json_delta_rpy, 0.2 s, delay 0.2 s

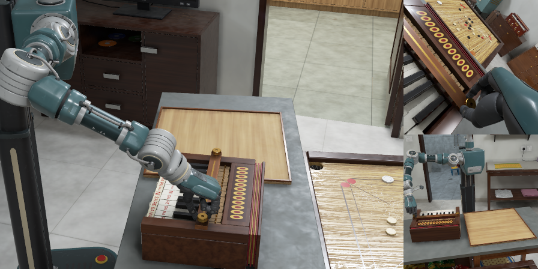R 417 -560 148, 1 -1 -100, 100 9 1, 6, tips 18 32 124, 16 61 126, 6 45 69, -10 42 62, -22 41 56. Base. Camera 257 -1617 960, 13 86 -49, 99 -13 2

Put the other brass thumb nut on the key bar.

{"arm": {"position": {"x": 0.0, "y": -0.3, "z": -0.2}, "grip": 0.15, "thumb": {"thumb_x": -6.3, "thumb_y": 0.4, "thumb_z": -0.2}, "index": {"index_x": 6.1, "index_y": -0.3, "index_z": -0.1}}, "base": {"forward": 0.0, "left": -0.1, "turn_left": 0.0}}
